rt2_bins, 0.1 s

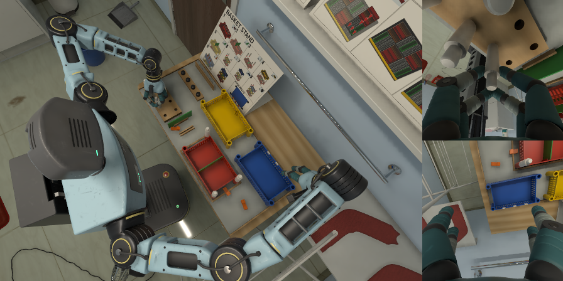R 574 -286 369, 0 0 -100, 0 100 0, 112, tips 19 -66 131, 19 66 131, -19 66 131, -19 -66 131. L 264 305 103, -21 -30 -93, 82 -57 0, 15, tips 18 15 130, 19 -17 131, -19 -5 126, -19 6 126. Base. Camera 271 -231 1066, 16 27 -95, 92 -39 4

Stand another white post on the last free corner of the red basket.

0 128 128 128 128 128 128 0 128 128 128 128 128 128 128 128 128 128 128 128 128 127 135 128 128 127 255 128 128 128 128 127 129 128 127 129 128 129 129 128 128 128
